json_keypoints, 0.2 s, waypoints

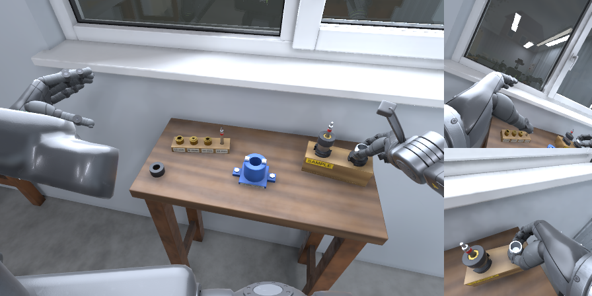R 453 -553 99, 49 32 -81, 53 -85 0, 24, tips 15 27 124, 24 65 126, 6 66 125, -10 40 58, -21 40 53. L 475 77 288, 23 -95 -20, -89 -13 -43, 96, tips 15 12 123, 21 -106 124, 4 -106 125, -13 -107 122, -28 -104 102. Camera 9 -175 586, 71 -3 -71, -7 -100 -2
{"right": {"points": [393.8, -590.7, 196.0, 441.5, -534.2, 98.9, 465.0, -571.5, 98.7], "thumb": [14.8, 26.6, 124.4], "index": [24.1, 65.1, 125.8], "middle": [6.4, 66.0, 124.7], "ring": [-9.7, 40.4, 58.0], "little": [-21.5, 40.3, 52.7]}, "left": {"points": [446.9, 191.2, 312.4, 422.8, 69.6, 263.4, 526.4, 84.2, 313.4], "thumb": [15.0, 11.9, 123.1], "index": [21.1, -105.6, 124.2], "middle": [4.0, -106.2, 125.3], "ring": [-12.6, -106.9, 121.5], "little": [-28.1, -104.4, 102.2]}}

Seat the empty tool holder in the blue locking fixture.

{"right": {"points": [393.7, -590.5, 200.6, 445.5, -540.4, 103.6, 461.0, -564.9, 103.5], "thumb": [17.4, 50.2, 116.5], "index": [21.9, 51.4, 121.6], "middle": [6.0, 55.2, 120.7], "ring": [-9.7, 40.8, 57.0], "little": [-21.2, 40.7, 52.2]}, "left": {"points": [446.6, 191.5, 312.3, 422.5, 69.8, 263.4, 526.2, 84.6, 313.4]}}
